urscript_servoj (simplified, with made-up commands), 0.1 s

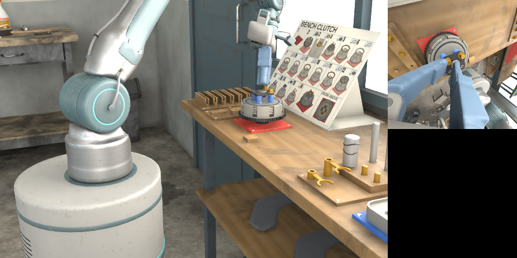R joints -13 34 81 -13 87 -120, 559 62 119, -31 -30 -90, -63 -65 43, 13. Torso joints 84. Base. Camera -291 -1059 437, 46 83 -31, 87 -49 -3
servoj([-0.2229, 0.5952, 1.4073, -0.2299, 1.5233, -2.0889])
rq_move(218)
set_torso([0.084])
set_base([0.000, 0.000, 0.0000])

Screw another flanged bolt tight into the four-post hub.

servoj([-0.2305, 0.5888, 1.4276, -0.2473, 1.5014, -2.1250])
set_base([0.000, 0.000, -0.0001])
